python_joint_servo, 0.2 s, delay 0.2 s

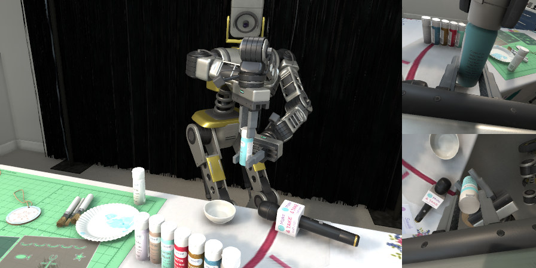R joints 82 -23 60 81 102 116 45, 500 -320 221, 0 0 -100, -99 15 0, 31. L joints 55 -19 -67 48 -86 15 -52, 503 -328 136, 31 -94 -17, -95 -32 0, 31. Torso joints 324. Camera 1096 -808 481, -81 47 -34, 49 87 3
right.servo_j([1.435, -0.404, 1.041, 1.422, 1.780, 2.018, 0.783])
right.gripper.move(0.031)
left.servo_j([0.964, -0.330, -1.174, 0.834, -1.501, 0.262, -0.902])
left.gripper.move(0.031)
torso.move(0.324)

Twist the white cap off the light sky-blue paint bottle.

right.servo_j([1.427, -0.405, 1.037, 1.425, 1.791, 2.019, -0.008])
right.gripper.move(0.024)
left.servo_j([0.959, -0.334, -1.162, 0.822, -1.485, 0.280, -0.933])
left.gripper.move(0.023)
torso.move(0.327)
